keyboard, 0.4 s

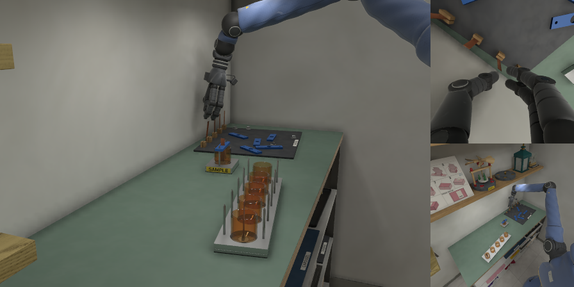R -25 292 1581, -23 97 -9, 32 -1 -95, 13, tips 0 -18 176, 15 17 178, -15 17 178. Base. Camera 415, 0 25 97, 100 0 0

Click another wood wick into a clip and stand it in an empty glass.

> a5 f3 w4
